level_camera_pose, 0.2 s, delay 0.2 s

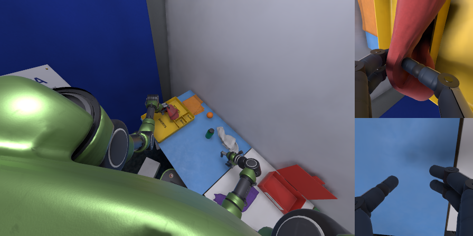R 351 909 165, -8 99 11, 59 14 -79, 44, tips 0 -31 145, 12 30 146, -12 30 146. L -103 891 594, 52 76 39, -61 65 -45, 3, tips 0 -8 140, 12 -28 146, -12 -29 146. Base. Camera 1001, 0 87 50, 100 0 0
R588727291492599511559514421044t500500500i500500500m500500500 L474723399552576539439565455003t500500500i500500500m500500500 B500500500

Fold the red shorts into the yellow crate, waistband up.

Ri500501500 L467726393554574540441568456000t500489493i500516495m500515496
